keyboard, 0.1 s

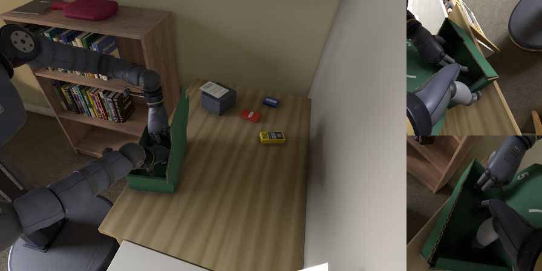R -157 708 534, 13 99 -2, 27 -2 96, 70, tips 12 5 124, 24 92 125, 6 86 125, -10 41 60, -21 40 55. L -159 686 683, 25 93 27, 10 -31 95, 26, tips 16 -32 124, 24 -74 125, 7 -72 125, -10 -42 56, -22 -41 52. Base. Camera 1505, -1 71 70, 100 1 0

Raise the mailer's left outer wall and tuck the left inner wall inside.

R> x15 L> x26 thumb 2 -10 -5 index 0 5 -1 middle -1 5 -2 ring -1 0 -3 little 0 -1 -3
